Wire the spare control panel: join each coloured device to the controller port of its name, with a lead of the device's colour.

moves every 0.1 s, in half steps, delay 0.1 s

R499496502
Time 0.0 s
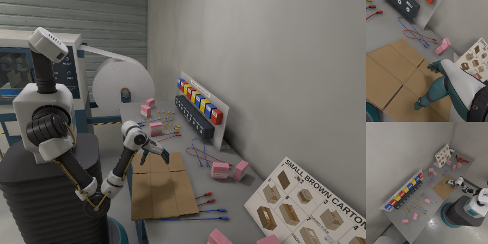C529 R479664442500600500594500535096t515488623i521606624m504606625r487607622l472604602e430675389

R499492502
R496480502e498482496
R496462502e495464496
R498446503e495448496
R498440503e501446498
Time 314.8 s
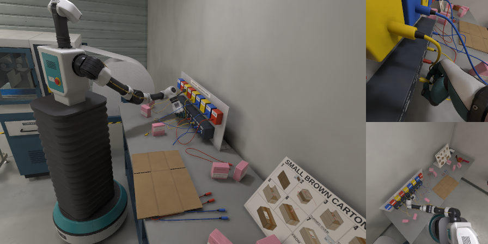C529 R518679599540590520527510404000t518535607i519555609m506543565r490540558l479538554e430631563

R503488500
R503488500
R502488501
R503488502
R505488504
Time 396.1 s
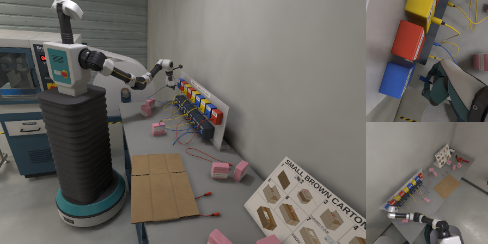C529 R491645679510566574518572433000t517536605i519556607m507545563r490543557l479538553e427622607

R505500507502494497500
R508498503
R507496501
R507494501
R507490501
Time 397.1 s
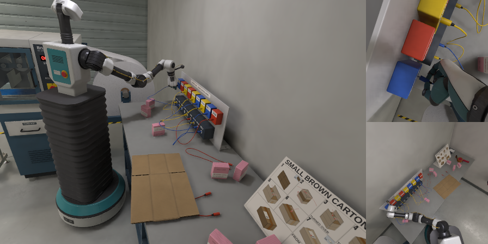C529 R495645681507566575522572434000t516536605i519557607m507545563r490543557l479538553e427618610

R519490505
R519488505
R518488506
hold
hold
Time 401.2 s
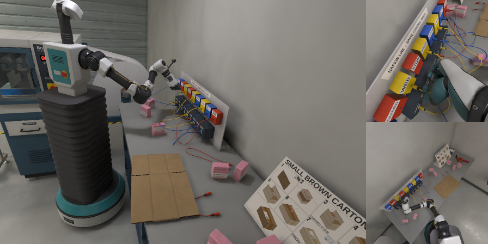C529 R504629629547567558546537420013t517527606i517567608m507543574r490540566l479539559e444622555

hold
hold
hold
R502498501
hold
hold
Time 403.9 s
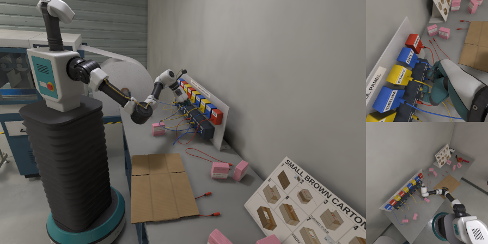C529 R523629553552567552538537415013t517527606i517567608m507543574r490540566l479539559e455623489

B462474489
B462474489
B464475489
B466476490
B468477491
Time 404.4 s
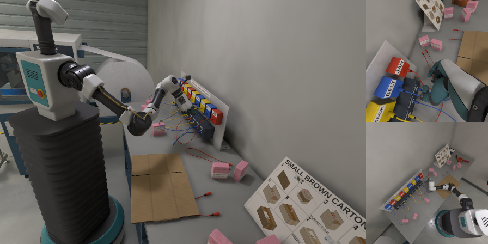C529 R528629521554567550534537414013t517527606i517567608m507543574r490540566l479539559e457623460

B469478491
B472480491
B475483492
B479485494
B482487495
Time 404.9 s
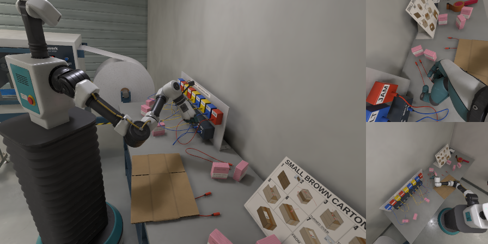C529 R532629497556567549531537413013t517527606i517567608m507543574r490540566l479539559e459623437

B485489495
B488492496
B492494498
B495497499
hold
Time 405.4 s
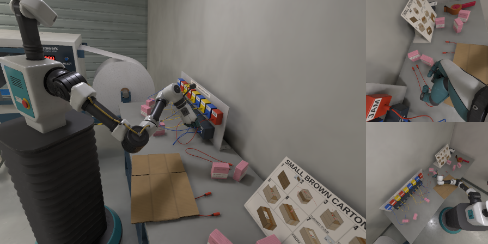C529 R533629487556567548530537412013t517527606i517567608m507543574r490540566l479539559e459623427

hold
hold
hold
hold
hold
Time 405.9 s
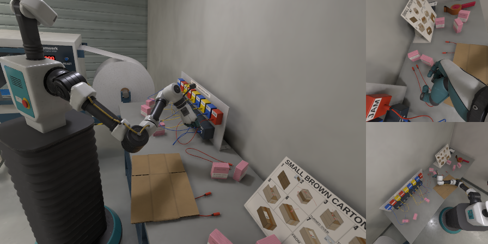C529 R533629487556567548530537412013t517527606i517567608m507543574r490540566l479539559e459623426

hold
hold
hold
R510516480493504502500
R526538454488508506500
R538558426482510506500
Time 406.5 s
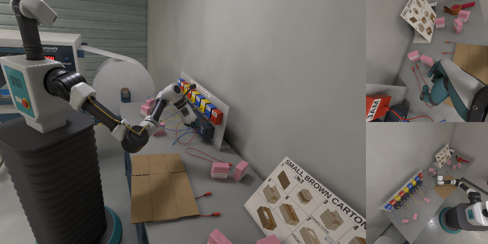C529 R534630486557568546529536411013t517527606i517567608m507543574r490540566l479539559e459623426

R543566409479512507500
R543570399478512508500
R540570397480512510500
R537568392480512510500
R532566388480510510500
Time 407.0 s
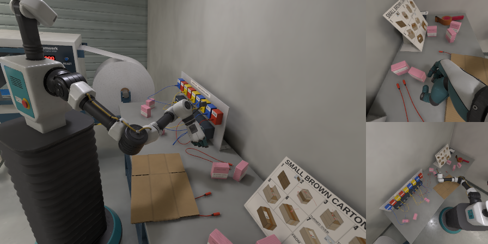C529 R545648462555579528518522404013t517527606i517567608m507543574r490540566l479539559e460615414

R527562384481510508500
R523560383484508508500
R518556380484508508500
R512554377485506509500
R508554377487504507500
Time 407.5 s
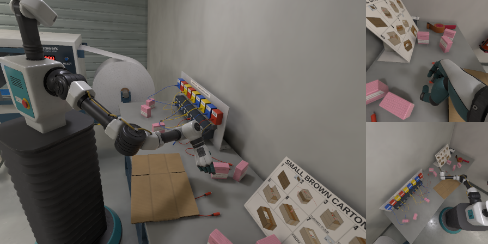C529 R552666432550586511509508401013t517527606i517567608m507543574r490540566l479539559e459611408

R504550378489504507500
R498548392491502505500
R496546411495500503500
R493546441498496503500
R493540469
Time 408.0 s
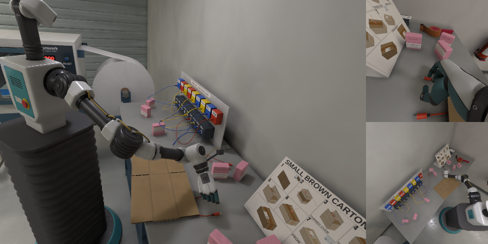C529 R554680403545589503507500400013t517527606i517567608m507543574r490540566l479539559e456612404

R495524491500496500500
R496506499500498500500
hold
hold
hold
hold
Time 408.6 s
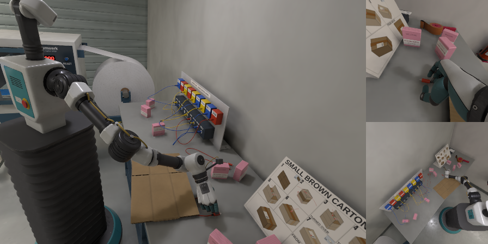C529 R554687399544590504509500400013t517527606i517567608m507543574r490540566l479539559e454617406

R496494502
R495492503
hold
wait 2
R497504495
R496512489
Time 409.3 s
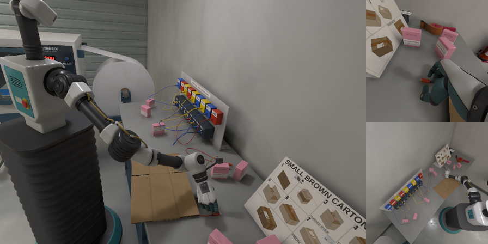C529 R553686399544590504509500400013t517527606i517567608m507543574r490540566l479539559e454616405

R495518486
R494518488
R495520491
R496518492
R497516495
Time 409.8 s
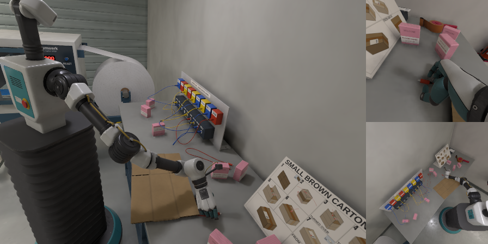C529 R553692395544590504509500400013t517527606i517567608m507543574r490540566l479539559e453621409

R497512498
R496508499
R496502499
R496500499
hold
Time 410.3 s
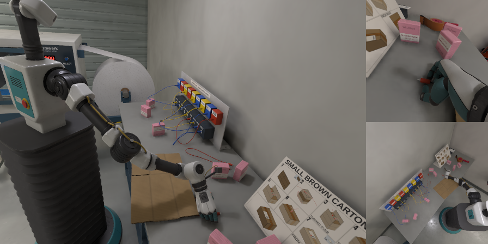C529 R554695394544590504509500400013t517527606i517567608m507543574r490540566l479539559e453624413

hold
Rt500505500i500495500
hold
hold
Ri501495500
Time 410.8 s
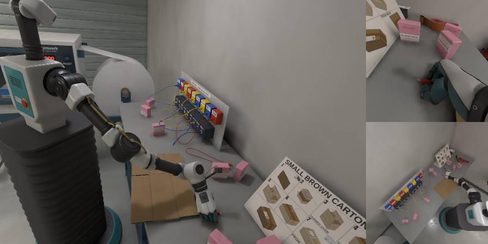C529 R554695394544590504509500400007t518531606i518563607m507543574r490540566l479539559e453625414

hold
Rt500502501i501496501
Rt499503501i500496501
Ri500495500
Rt500504498i500495497m500500499
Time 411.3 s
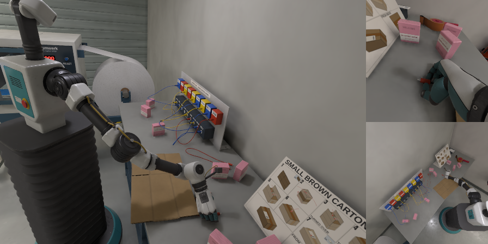C529 R554695394544590504509500400002t518533607i519558608m507543574r490540566l479539559e453625414

Rt502515491i503486490m500500497r500500497l500500498
Rt503525483i505478482
Rt503526482i505477482m500500497r500500497l501500497
Rt503527482i506476482m500500497r500500497
Rm500500497r500500497l501501498
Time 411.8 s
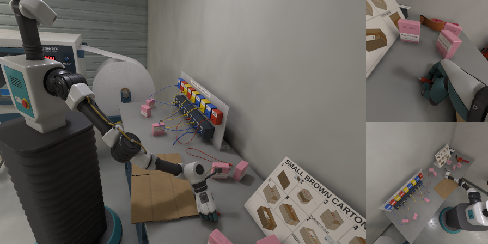C529 R554696394544590504509500400000t519535605i519556606m507543571r490540563l479539557e453625414

Rm500500497r500500497l500500498
Rt503526481i506475481m500500497r500500497l500500498
hold
Rm500500497r500501497l500501498
Rl501498501
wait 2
Rl501500500
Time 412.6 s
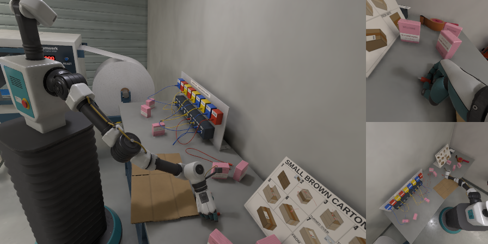C529 R554695394544590504509500400000t518536605i519557607m507543565r490541557l480538554e453625414

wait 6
R493482499491508505500
R493462499481514511500
R494430508474522517500
R490406513470526519500
R489390517471524518500
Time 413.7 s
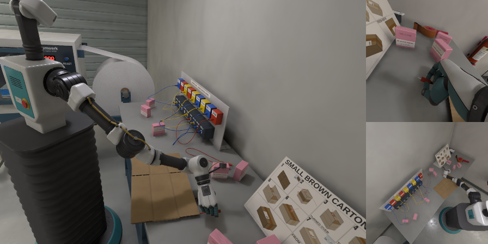C529 R553687394535593487499487401000t518536606i519557607m507543565r490541557l480538554e456625420

R488386516475520516500
R490382513477518513500
R491382511479516511500
R491386511483512509500
R493388512484510508500
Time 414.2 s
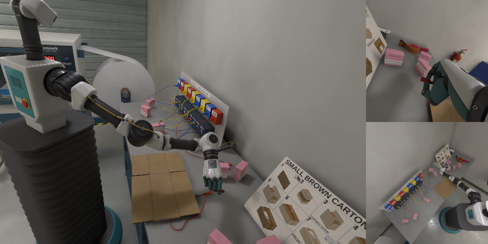C529 R552659397520591463486466407000t518536606i519557607m507543565r490541557l480538554e464618431

R496384512485508506500
R499388514486506505500
R499388514488504503500
R499392514489502501500
R499400512489502501500
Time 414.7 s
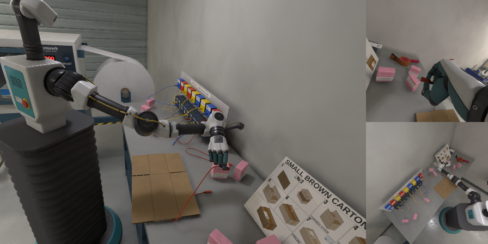C529 R552631400513587452483454413000t518536606i519557607m507543565r490541557l480538554e469609437

R497408508490502500500
R495424506493502499500
R492440504493500499500
R492466501
hold
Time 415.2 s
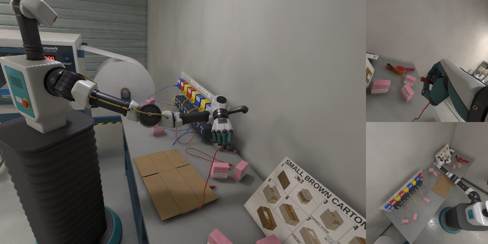C529 R553612401512583446482448416000t518536606i519557607m507543565r490541557l480538554e472601441

hold
hold
hold
hold
hold
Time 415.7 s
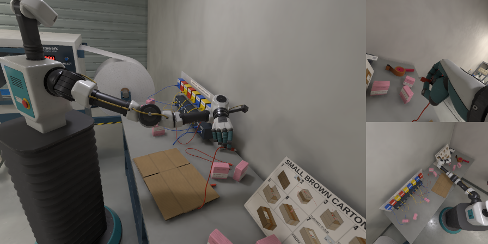C529 R553612401512583446482448416000t518536606i519557607m507543565r490541557l480538554e472601441

R490498500
hold
R493498499
hold
hold
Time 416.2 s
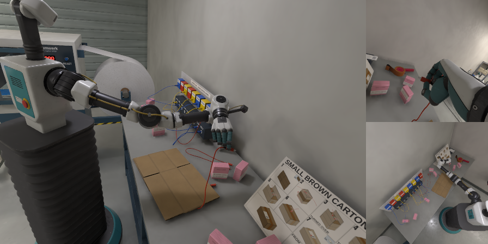C529 R552612401512583446482448416000t518536606i519557607m507543565r490541557l480538554e471602440

hold
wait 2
B501502496
B504510483
B508520465
B512529449
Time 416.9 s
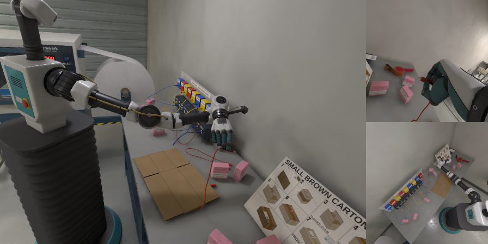C529 R551613398511583446481448417000t518536606i519557607m507543565r490541557l480538554e470602439

B514532442
B513531445
R493500499 B510525456
B506516473
R503506492
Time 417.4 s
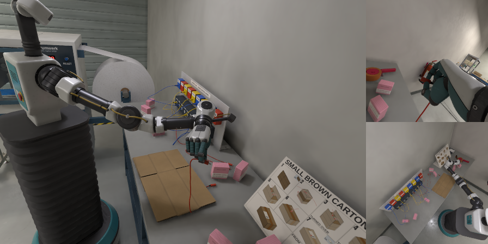C529 R524611377501583444465448422000t518536606i519557607m507543565r490541557l480538554e454602431

R505502494
hold
hold
hold
hold
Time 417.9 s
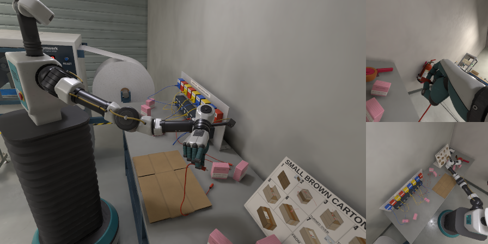C529 R523613373500583445464448422000t518536606i519557607m507543565r490541557l480538554e452602431

hold
hold
hold
hold
hold
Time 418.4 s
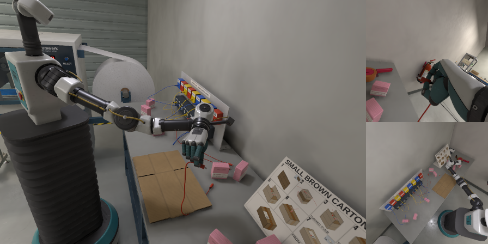C529 R522612374500583444464448422000t518536606i519557607m507543565r490541557l480538554e452602431

hold
hold
hold
R501472506499498492500
R510446513498494483500
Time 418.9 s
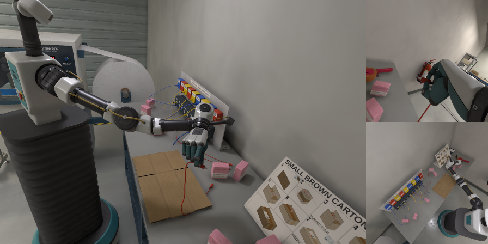C529 R522612374500583444464448422000t518536606i519557607m507543565r490541557l480538554e452602431

R516416518497490478500
R518402522498488473500
R517390521498484473500
R515388520499482476500
R512388520496478479500
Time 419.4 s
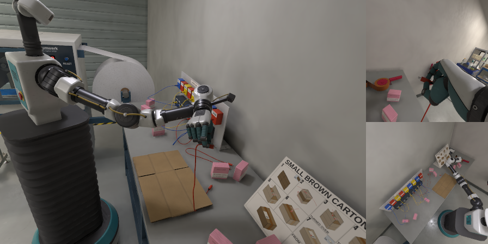C529 R528592379521580444462454420000t518536606i519557607m507543565r490541557l480538554e454597430

R511390521495474481500
R510390523491472485500
R508392522486472489500
R507398523481472492500
R504410524478474496500
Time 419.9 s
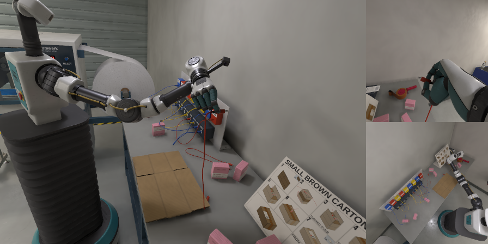C529 R533564384544572447474454415000t518536606i519557607m507543565r490541557l480538554e455591431

R502426520480480497500
R500444516482486496500
R500468510488492499500
hold
R496496502
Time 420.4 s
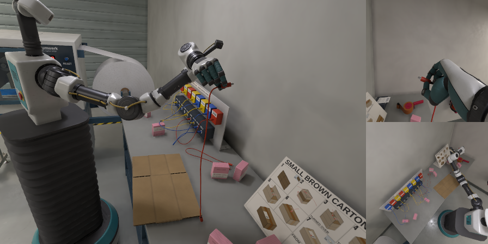C529 R535548388554563444485442420000t518536606i519557607m507543565r490541557l480538554e456589432

hold
hold
hold
R497496500
R498496499
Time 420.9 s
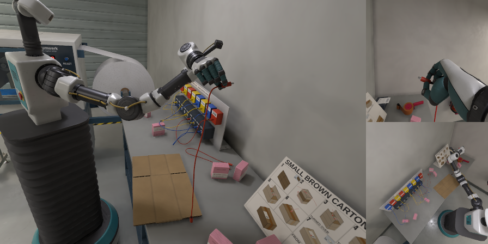C529 R535548388555562444486441420000t518536606i519557607m507543565r490541557l480538554e456590432

hold
hold
hold
hold
hold
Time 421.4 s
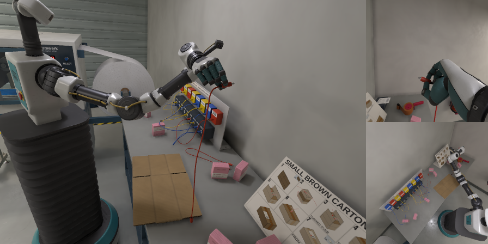C529 R535548388554562444486441420000t518536606i519557607m507543565r490541557l480538554e456589432

hold
hold
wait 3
R490470510500496497500
R484442518498494496500
R470414525497494495500
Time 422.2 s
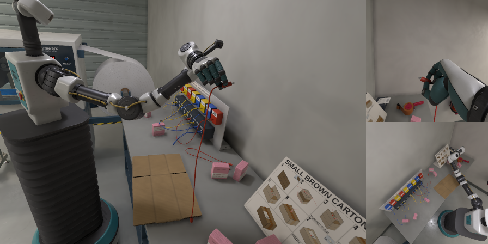C529 R535546388555562444486441420000t518536606i519557607m507543565r490541557l480538554e456589433

R459402529495494493500
R450394532496494492500
R443400534496494492500
R434414542496494492500
R425430553495494493500
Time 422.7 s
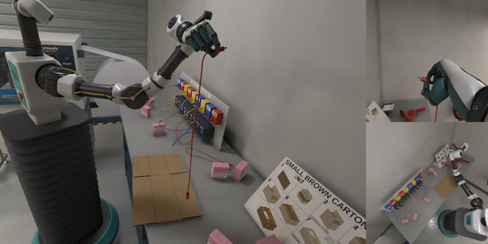C529 R525523396562557446487440421000t518536606i519557607m507543565r490541557l480538554e459579444

R417450564495496493500
R409470571497496495500
R403490569498496496500
R399502563499496494500
R400514559499496494500
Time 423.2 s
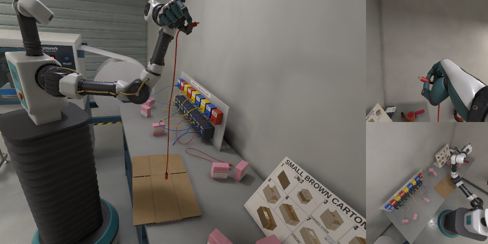C529 R504512411567552447487438423000t518536606i519557607m507543565r490541557l480538554e459579454

R398522555498496496500
R402526550498496496500
R410526547
R423526536500498497500
R441522527
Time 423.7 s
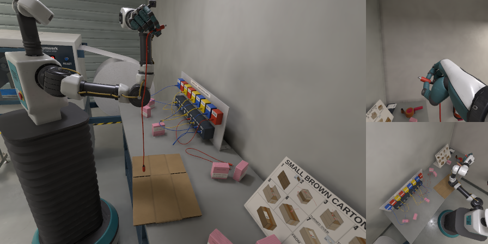C529 R480517425571548449487437423000t518536606i519557607m507543565r490541557l480538554e458587463

R466514514
R486504505
R496498499500500500500
hold
hold
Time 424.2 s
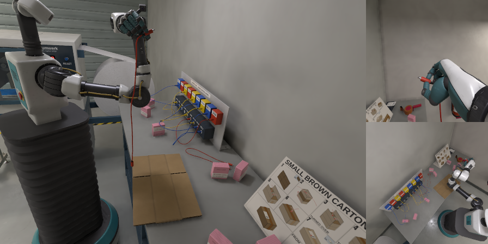C529 R473521428572548449487437423000t518536606i519557607m507543565r490541557l480538554e457590467

hold
hold
R496494505
hold
R496494502
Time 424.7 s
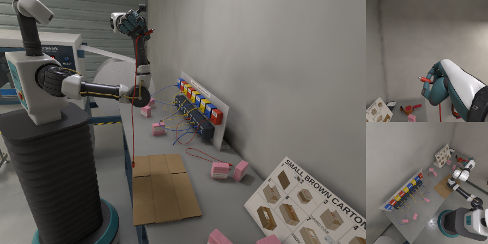C529 R473521428572548449487437423000t518536606i519557607m507543565r490541557l480538554e457589468

hold
hold
hold
hold
B504503503
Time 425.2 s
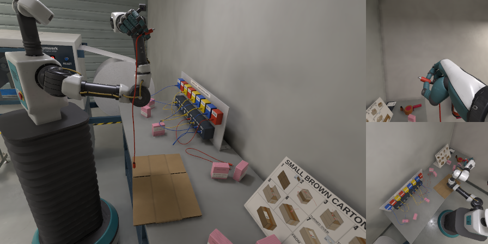C529 R473521428572548449487437423000t518536606i519557607m507543565r490541557l480538554e457589468

B512509509
B521516516
B529521521
B536526526
B540530529
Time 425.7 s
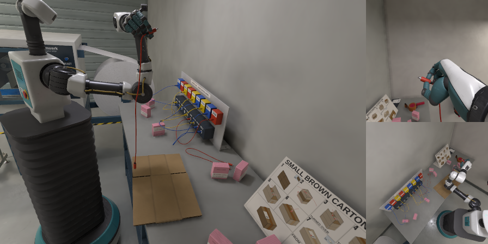C529 R475521442574548453490438422000t518536606i519557607m507543565r490541557l480538554e458589485

B543533532
B544534533
B544533533
B541531531
B537528528
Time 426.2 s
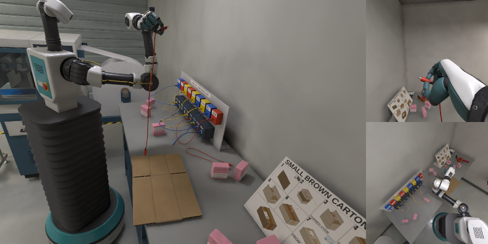C529 R481521488579547461499437422000t518536606i519557607m507543565r490541557l480538554e459589525

B531524524
B525518518
B516512512
B507505506
hold
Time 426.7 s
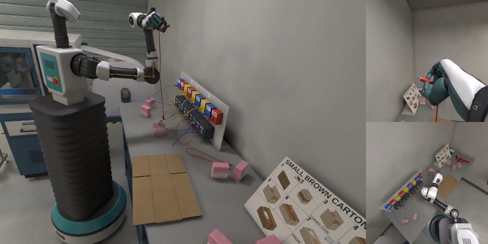C529 R481520519582547467505437422000t518536606i519557607m507543565r490541557l480538554e457589552

hold
hold
hold
hold
hold
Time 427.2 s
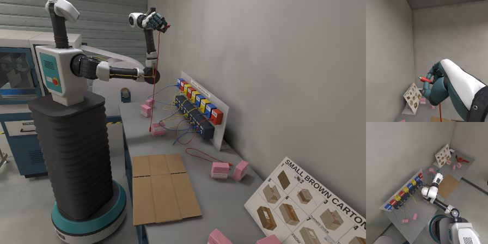C529 R482521518582548468506438422000t518536606i519557607m507543565r490541557l480538554e457589554

hold
hold
hold
hold
hold
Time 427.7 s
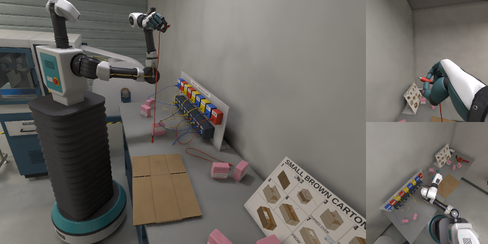C529 R482521519582548468506437422000t518536606i519557607m507543565r490541557l480538554e457589553

R475516509501498498500
R456538514500496497500
R442558518500496497500
R441564517502496497500
R452558516504496498500
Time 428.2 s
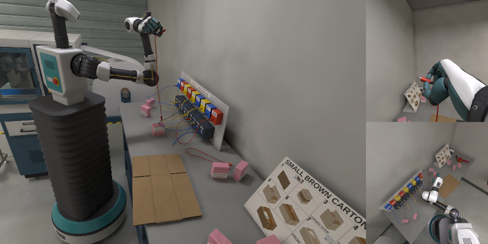C529 R475528521583546470506437422000t518536606i519557607m507543565r490541557l480538554e454596555

R466548514503496500500
R476536511501496498500
R480530512
R484524510503498500500
R486520512
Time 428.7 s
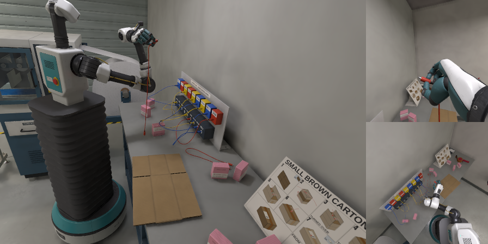C529 R467540525585545473508439421000t518536606i519557607m507543565r490541557l480538554e449607558

R487518510502498501500
R489518511502498501500
R489520511
R489520511503498500500
R489522514504498501500
